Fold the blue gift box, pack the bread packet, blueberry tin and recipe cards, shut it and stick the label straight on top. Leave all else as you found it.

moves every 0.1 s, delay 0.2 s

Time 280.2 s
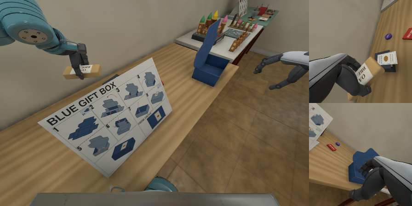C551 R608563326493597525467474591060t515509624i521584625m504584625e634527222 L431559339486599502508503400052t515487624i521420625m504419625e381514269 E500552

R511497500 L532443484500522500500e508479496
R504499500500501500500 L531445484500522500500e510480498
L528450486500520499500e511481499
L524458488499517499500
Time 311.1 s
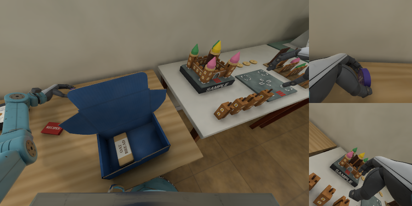C551 R614562326492597525472474592060t515509624i521584625m504584625e633526221 L375619362571561535545500410055t515489624i521420625m504420625e394586266 E500552

Lt501490500i500506500m500505500
Lt500491499
Li500507500
Lm500505499
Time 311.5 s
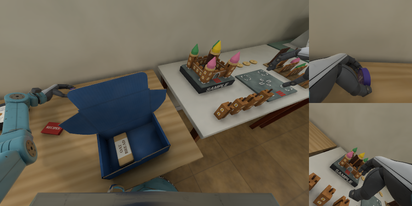C551 R614562326492597525472474592060t515509624i521584625m504584625e633526221 L375619362571561535545500410053t516488625i521420625m504420626e394586266 E500552

hold
hold
L501497500
L502492499
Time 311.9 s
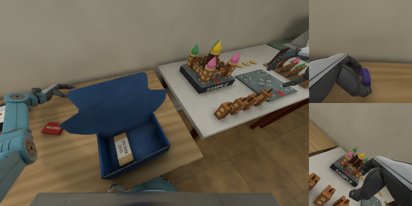C551 R614562326492597525472474592060t515509624i521584625m504584625e633526221 L375619362571561535545500410053t515489624i521421626m504421625e394586266 E500552

L504486497
L508480494
L515476489
L523474483
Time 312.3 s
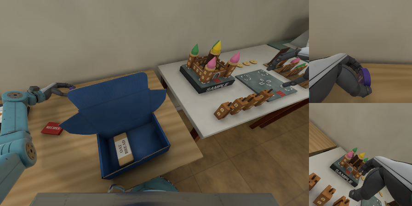C551 R614562326492597525472474592060t515509624i521584625m504584625e633526221 L377614361571562535545500411053t515489624i521421626m504421625e393589263 E500552

L530474477
L535475473
L537476471
L538477471
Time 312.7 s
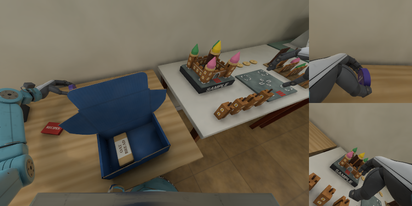C551 R614562326492597525472474592060t515509624i521584625m504584625e633526221 L389603352570562535545500411053t515489624i521421626m504421625e394596251 E500552

L536479472
L532481475
L524486481t501490499i499505499
L515490488
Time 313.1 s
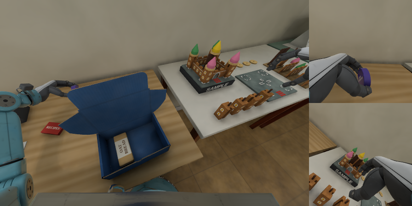C551 R614562326492597525472474592060t515509624i521584625m504584625e633526221 L403594340570562536545500411053t515489624i521421626m504421625e397601240 E500552

L508496494
hold
hold
hold
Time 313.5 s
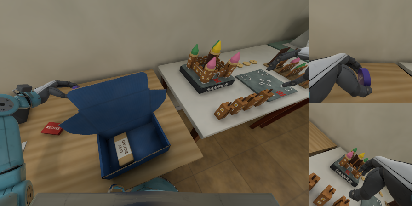C551 R614562326492597525472474592060t515509624i521584625m504584625e633526221 L407592337570562535545500411053t516489624i520421625m504421625e398602238 E500552

B497498504
B488492514
B476484528
B465477541
B457471551
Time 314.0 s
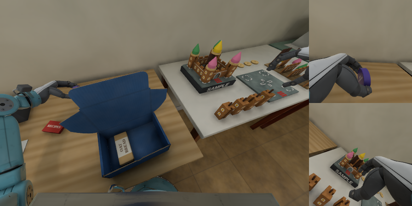C552 R614562326493597525472474592060t515509624i521584625m504584625e634526220 L407592337571562535545500410053t516489624i520421625m504421625e398602237 E500552

B453467557
B453466558
B456468554
B462473547
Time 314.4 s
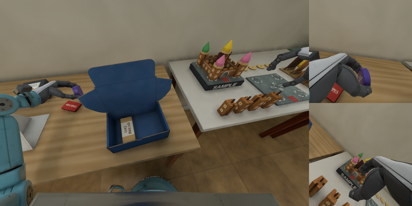C551 R614561326493597525472474592060t515509624i521584625m504584625e635526222 L407592337571561535545500410053t516489624i520421625m504421625e399602233 E500552

B471480536
B482488522
hold
hold
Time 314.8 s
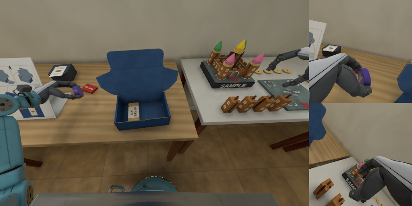C551 R613562326492596525472474592060t515509624i521584625m504584625e634526222 L407592337571561535545500411053t516489624i520421625m504421625e398602237 E500552

hold
hold
hold
hold
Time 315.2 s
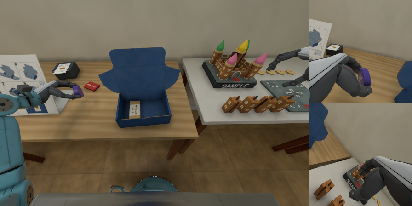C551 R614562326492597525472474592060t515509624i521584625m504584625e634526221 L407592337571561535545500411053t516489624i520421625m504421625e398602238 E500552

hold
L504499497499502502500
L509499492498505505500
L515498487497509509500
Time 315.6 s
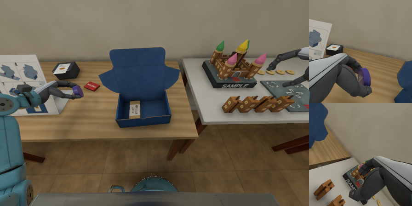C551 R614562326492597525472474592060t515509624i521584625m504584625e633526221 L408592337570562534544500410053t516489624i520421625m504421625e397602238 E500552

L521496482496513512500
L528494477496517516500
L533493474496519518500
L537492474497520519500
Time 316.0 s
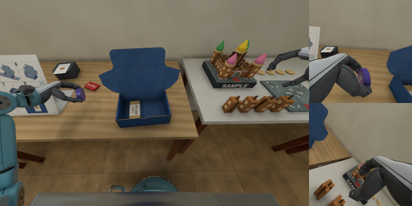C551 R614562326492597525472474592060t515509624i521584625m504584625e634526221 L416591329563575519527502404053t516489624i520421625m504421625e392598237 E500552

L539491476498520520500t499490500i500505500
L542491480499520520500
L544492484501520519500e493484530
L546493489503520519500e502487539
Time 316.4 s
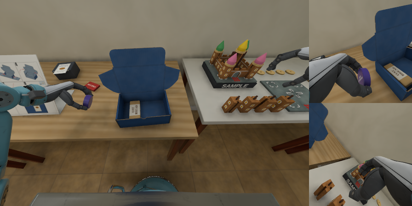C551 R614562326493597525472474592060t515509624i521584625m504584625e633526221 L431588318542591502499503400053t515489625i521421625m504421625e385591242 E500552

L548495493504521519500e511489546
L550497499505520519500
L550499504507520518500
L551502509508520517500
